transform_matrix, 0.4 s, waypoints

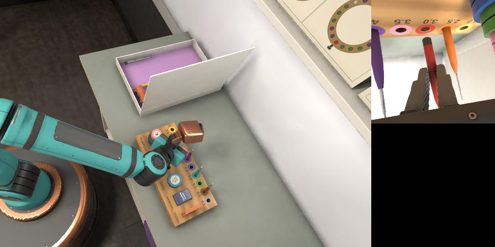R 598 -309 885, 84 20 -50, -23 97 0, 12. Camera 230 -516 1743, 43 25 -87, 74 -64 18
matrix: -0.489 -0.227 0.842 0.598 -0.113 0.974 0.197 -0.309 -0.865 0.001 -0.502 0.885; gripper: 0.012

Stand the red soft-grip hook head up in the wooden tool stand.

matrix: -0.490 -0.226 0.842 0.599 -0.113 0.974 0.195 -0.308 -0.864 0.001 -0.503 0.874; gripper: 0.009
